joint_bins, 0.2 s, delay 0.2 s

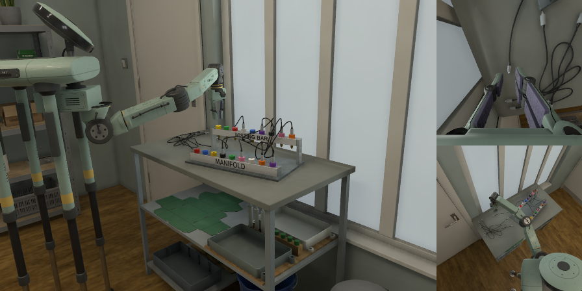R joints -15 104 -81 46 -86 105 129, 742 421 937, 1 1 -100, -92 -40 -1, 24. Torso joints 573. Base. Camera 677 -1476 1313, 3 96 -27, 100 -4 -4

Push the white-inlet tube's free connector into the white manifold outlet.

130 124 126 133 127 124 130 51 128 128 128 128
